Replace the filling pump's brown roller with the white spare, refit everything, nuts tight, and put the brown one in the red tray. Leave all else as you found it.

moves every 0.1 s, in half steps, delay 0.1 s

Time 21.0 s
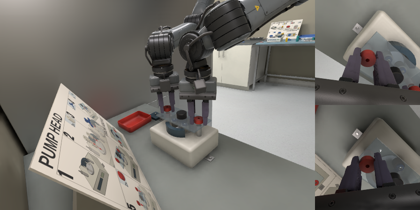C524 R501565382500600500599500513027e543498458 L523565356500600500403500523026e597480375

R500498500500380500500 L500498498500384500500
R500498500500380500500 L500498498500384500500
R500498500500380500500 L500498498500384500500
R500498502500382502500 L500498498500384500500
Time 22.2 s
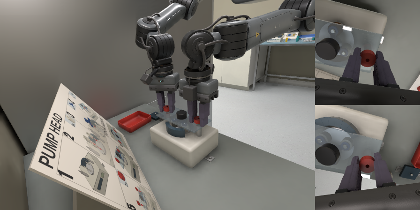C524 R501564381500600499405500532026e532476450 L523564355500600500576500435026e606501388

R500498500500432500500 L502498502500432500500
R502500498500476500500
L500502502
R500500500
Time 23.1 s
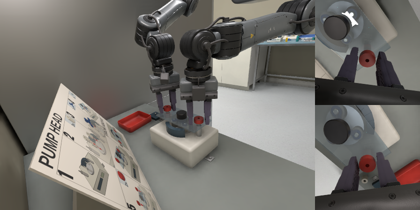C524 R501564382500600500402500480034e532474448 L523564356500600500598500481035e606502391

R500500500500614500500 L500500498500616500500
R500500498500616500500 L500500500500616500500
R500500500500618500500 L500500500500616500500
R500500502500618500500 L500500500500616500500
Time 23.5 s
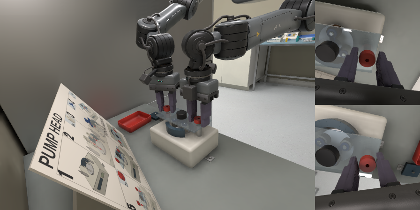C524 R501564381500600500418500557034e532478450 L523564356500600500554500416035e606500387

R500500500500616500500 L500500500500616498500
R500500498500616500500e512536516 L500498500500616498500
R500500500500616500500 L500498500502616500500
R502502502500616500500 L500500500502614500500
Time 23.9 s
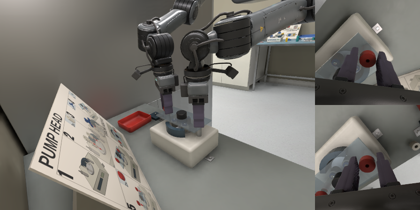C524 R501564382500600500482500598034e533484454 L523564356500600500479500402035e603493381

R500500500500616502500 L500500500500614500500
R500500500502616500500 L500498500500616500500
R500500500500616500500 L500500500500616500500
R500500498500616500500 L500500498500616500500
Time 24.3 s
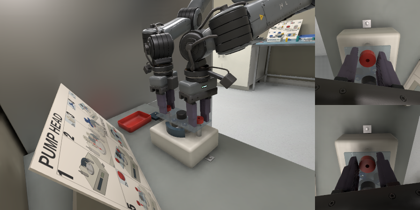C524 R501564382500600500573500568034e538492457 L523564356500600500407500465035e599485376

R500502500500616500500 L500500500500616500500
R500502500500616500500 L500498500500616500500
R500500500502616500500 L498498500500616500500
R500500500502614500500 L500500500500616500500
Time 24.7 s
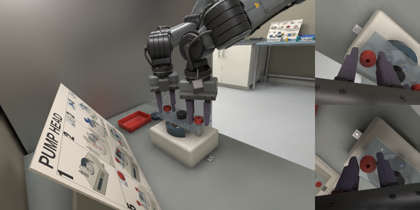C524 R501564382500600500600500497034e544499458 L523564356500600500408500540035e596478375

R500500500500616502500 L500500500500616500500
R500500500500616502484 L500500502500616500484
R500500500500614500500 L498498502500616500500
R500498498500606500500 L500500500500608500500
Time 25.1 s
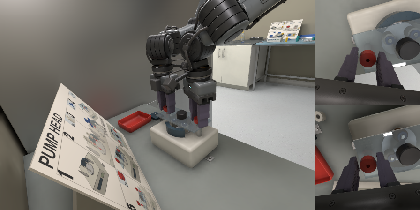C524 R501564382500600500551500414034e549501458 L523564356500600500484500599035e593474376

R500500500502568500500 L500500498500568500500
R500500502500514500500 L500500500500516500500
R500500502500454500500 L498500500500454500500
R500500502502406500500 L498500500500406500500e512516492
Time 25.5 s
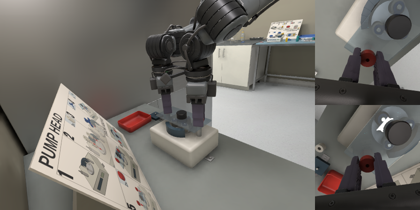C524 R501564381500600500505500400027e550501457 L523564355500600500533500594027e592472376

R500500502500384500500 L498500500500386500492
R500500502500380502500 L498500500500382502500
R500500502500380502500 L498500500500380502500
R500500502500380500500 L498500500500380500500
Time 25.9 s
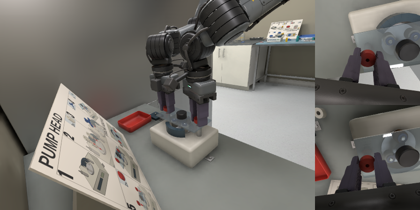C524 R501564381500600500565500424027e548501458 L523564356500600500468500595026e594476375

R500500502502380500500 L498500500500382500500
R500500502502380500500 L498500498500382500500
R500500502500380500500 L500500498500382500500
R500500502500380500500 L500500498500382500500
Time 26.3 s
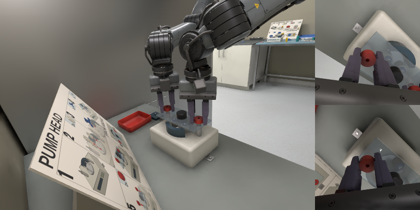C524 R501564381500600500599500513027e543498458 L523564356500600500403500524026e596479375

R500500502500378502500 L500500498500382500500
R500500502500378502500 L500500498500384500500
R500500502500380500500 L500500498500384500500
R500500502500382500500 L500500498500384500500e518542523
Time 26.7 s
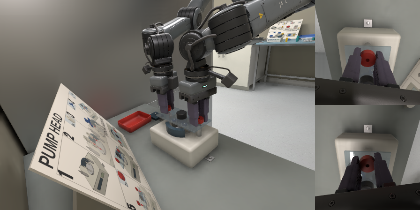C524 R501564381500600500551500586027e536490456 L523564356500600500421500439026e599486376

R500500502500380502500 L502500498500384500500
R500500502500380502500 L502500498500382500500
R500500502500382500500 L502500500500384500500
R500500502500382500500 L502500500500384500500
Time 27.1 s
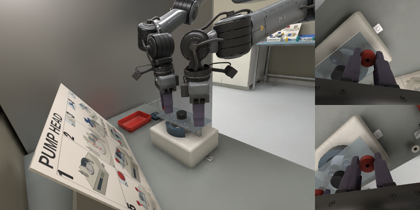C524 R501564381500600500476500597027e532481452 L523564356500600500486500401026e603494382

R500500502500380500500e498480489 L502500500500384500500
R500500502500380500510 L502500500500384500510
R500500502500382500508 L502500500502384500509
R500500502500390500500 L502500500500392500500
